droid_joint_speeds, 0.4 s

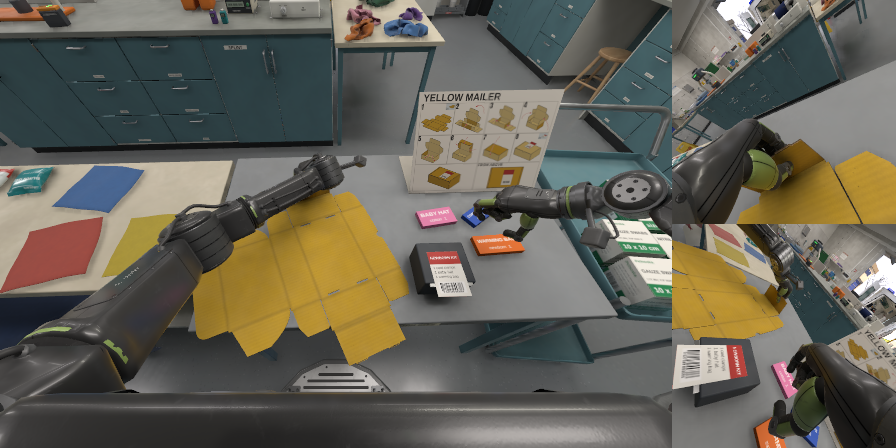R joints 60 86 -74 105 116 -43 -47, 424 -355 958, 6 9 -99, 64 76 11, 27, tips 16 18 107, 16 76 108, 6 43 74, -10 40 66, -22 39 60. L joints 59 5 -71 59 10 -76 83, 649 62 861, 15 6 -99, -89 -43 -16, 0, tips 16 -43 123, 22 -54 124, 4 -56 124, -13 -58 121, -26 -62 109. Torso joints 470. Base. Head 0 54. Camera 97 -3 1429, 58 0 -81, 0 -100 0

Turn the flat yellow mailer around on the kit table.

[0.00, 0.00, 0.00, 0.00, 0.01, 0.00, -0.01, 0.72, 0.000, 0.000, 0.000, 0.000, 0.000, 0.000, 0.000, 0.000, 0.000, 0.000, 0.000, 0.000, 0.000, 0.000, 0.000, -0.02, 0.10, 0.11, 0.07, 0.06, -0.17, 0.04, 1.00, 0.000, 0.000, 0.000, 0.000, 0.000, 0.000, 0.000, 0.000, 0.000, 0.000, 0.000, 0.000, 0.000, 0.000, 0.000, 0.000, 0.000, 0.000, 0.000, 0.00, 0.00]
